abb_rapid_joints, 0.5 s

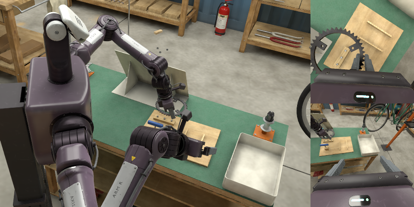R joints 6 80 27 140 -67 4 -85, 451 -211 1261, 66 45 -59, 67 -72 20, 110. L joints 103 57 -122 104 -50 -11 -55, 541 270 978, 36 -6 -93, -15 -99 0, 14. Torso joints 824. Base. Camera 100 -892 1992, 23 76 -61, 97 -23 7
T_ROB_R: MoveAbsJ [6.4,80.5,27.3,139.7,-67.3,3.9,-85.0], vmax, fine, tool0;
T_ROB_R: g_MoveTo 110.0;
T_ROB_L: MoveAbsJ [102.9,57.2,-122.1,104.4,-50.5,-11.0,-54.8], vmax, fine, tool0;
T_ROB_L: g_MoveTo 14.0;
Set_torso [823.8];
Set_base [0.0,0.0,0.0];

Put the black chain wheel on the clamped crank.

T_ROB_R: MoveAbsJ [6.3,80.7,27.1,139.6,-67.2,3.8,-85.0], vmax, fine, tool0;
T_ROB_L: MoveAbsJ [104.7,63.5,-122.6,106.7,-51.8,-11.1,-57.5], vmax, fine, tool0;
T_ROB_L: g_MoveTo 0.0;
